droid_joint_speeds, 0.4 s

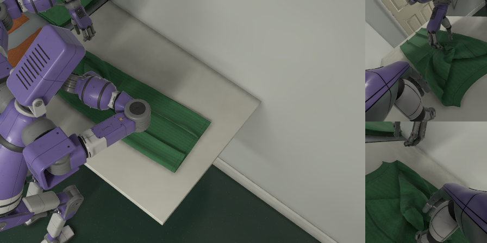R joints 123 10 -96 126 47 -93 100, 404 96 847, 3 1 -100, 96 27 3, 41, tips 15 19 125, 21 75 126, 4 76 125, -13 76 122. L joints 115 65 -73 79 -61 85 110, 523 317 898, 0 0 -100, -9 100 0, 32, tips 15 -23 124, 21 -70 125, 4 -71 125, -12 -71 122. Torso joints 307. Base. Camera -159 -859 2507, 40 31 -86, 75 -66 11

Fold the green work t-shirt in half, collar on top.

[-0.03, -0.04, -0.13, 0.00, -0.15, 0.03, 0.11, 0.67, 0.000, 0.011, -0.002, 0.000, -0.011, -0.001, 0.000, -0.007, -0.001, 0.000, -0.008, 0.000, 0.00, 0.00, 0.00, 0.00, 0.00, 0.00, 0.00, 0.66, 0.000, 0.000, 0.000, 0.000, 0.000, 0.000, 0.000, 0.000, 0.000, 0.000, 0.000, 0.000, 0.000, 0.000, 0.000, 0.000]
